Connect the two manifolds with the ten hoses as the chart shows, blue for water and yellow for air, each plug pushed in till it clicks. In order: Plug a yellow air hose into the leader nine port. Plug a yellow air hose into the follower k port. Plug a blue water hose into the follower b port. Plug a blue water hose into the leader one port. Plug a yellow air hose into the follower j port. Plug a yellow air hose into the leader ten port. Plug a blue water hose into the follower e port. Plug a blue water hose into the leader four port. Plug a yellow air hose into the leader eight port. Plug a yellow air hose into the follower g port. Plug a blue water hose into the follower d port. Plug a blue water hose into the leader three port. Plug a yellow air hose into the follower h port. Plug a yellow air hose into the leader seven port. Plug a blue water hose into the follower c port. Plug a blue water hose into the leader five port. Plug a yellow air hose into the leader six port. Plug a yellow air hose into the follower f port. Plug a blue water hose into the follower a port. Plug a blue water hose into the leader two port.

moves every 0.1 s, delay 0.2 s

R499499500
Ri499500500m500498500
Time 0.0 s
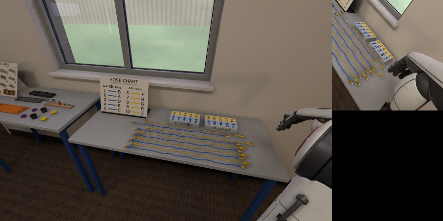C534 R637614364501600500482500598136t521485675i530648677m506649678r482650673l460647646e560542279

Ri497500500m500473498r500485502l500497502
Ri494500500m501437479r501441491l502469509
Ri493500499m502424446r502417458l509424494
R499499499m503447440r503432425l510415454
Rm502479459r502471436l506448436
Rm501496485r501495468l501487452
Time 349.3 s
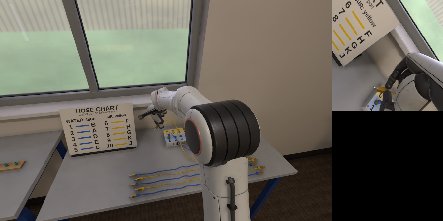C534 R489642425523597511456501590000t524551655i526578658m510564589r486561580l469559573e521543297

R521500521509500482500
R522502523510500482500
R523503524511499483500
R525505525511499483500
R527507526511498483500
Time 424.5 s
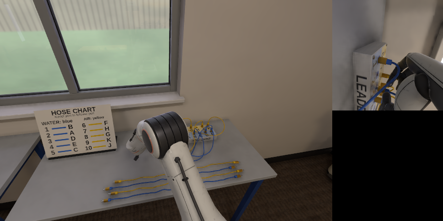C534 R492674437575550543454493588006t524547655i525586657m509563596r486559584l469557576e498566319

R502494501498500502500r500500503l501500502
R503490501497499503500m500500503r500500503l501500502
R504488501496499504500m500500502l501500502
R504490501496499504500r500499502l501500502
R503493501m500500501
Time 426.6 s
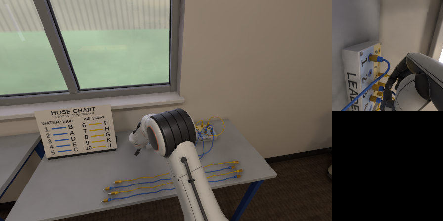C534 R493670438572556541453496588000t524555655i526576658m509561605r486557594l469555584e502561317

R501511497m500500495r500500496l501501496
R501513497m500500495r500500496l501501497
R502514498i504480488m500500496r500501496l501501497
R503515499m500500496r500501496l500501497
R504515498m500500496r500501496l500501497
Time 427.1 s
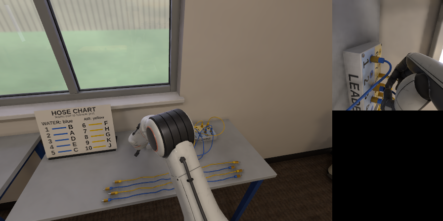C534 R492671439572556542453495588000t524557654i526575656m509562597r486557587l470557578e501562318

R505516496m500500496r500501496l500501497
R505517495m500501496r499501496l500501497
R504517494r499501497
R503514497m500502498r499502498
R502513497l500500499
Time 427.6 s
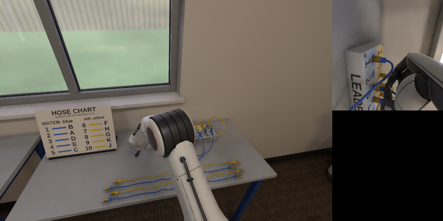C534 R492672438571556542453495588000t524557654i527575656m509562591r486558581l469559573e501563318

R502508498r500502499
R502504499r500502499
hold
R502504499
hold
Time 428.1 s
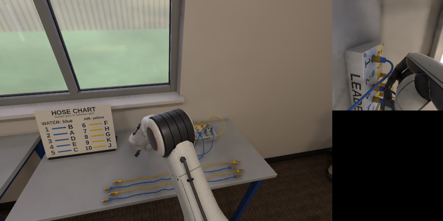C534 R493672438572556541453496588000t524557654i527575656m509564589r486561579l469559572e501562318

hold
R502501499
R501499498t502512493i502489493m500500503r500499502l501499502
R498496497t501497498i499504498m500497510r500497509l501498505
R493492495t500489500i498513500m500498510r500495510l501497511
R486484491t501487501i498515501r500498510l501498506
R482478488i499510501m500500503r500500506
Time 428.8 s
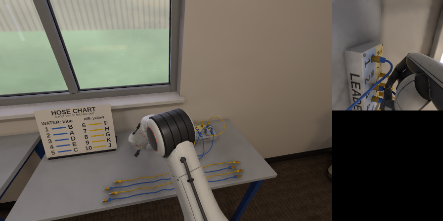C534 R492671437572556541453496588000t524555653i526578655m509562596r486558585l469557576e501562317

R483477488500501501500t500497500i500503500m499500503r500500503l500500503
R487476488501502503500m499500505r500500502l500500503
R495473487504506507500i500499500m500500503
R504472486506510510500m500500503l501500501
R514475487506512512500
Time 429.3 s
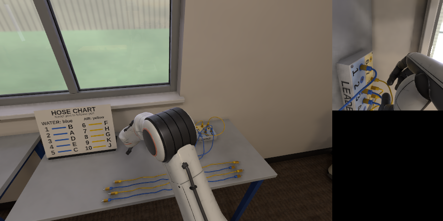C534 R484660431571558541454493589010t524544654i525590656m509561604r486557594l469556584e500557310

R521481489505513512500
R525486491505514511500
R525490492505515510500
R526492492505515509500
R526493492505515509500
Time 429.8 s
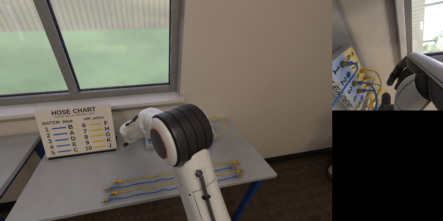C534 R492650425565569532479475595010t524544654i525589656m509561605r486557594l470556584e505550302

R526495492505515510500
R525495493505515510500
R524497493505515509500
R523497492505516508500
R523497492506515508500
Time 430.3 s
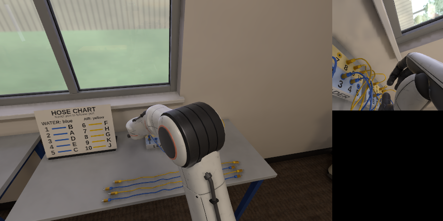C534 R504647421559578523508466594010t524544654i525589656m509561605r486557594l470556584e510547300

R523497493506515508500
R522498492506515508500
R522499493506515507500
R522499493506516507500
R521499493506516507500
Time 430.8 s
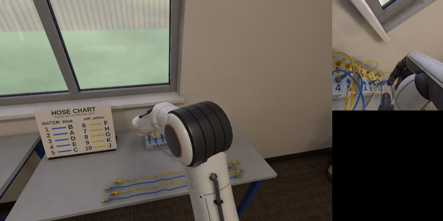C534 R516647416549585516543460581010t524544654i525589656m509561605r486557594l470556584e512546299

R521499492507515507500
R521499492507515506500
R520499493506515506500
R520499493507516506500
R520500493507516505500
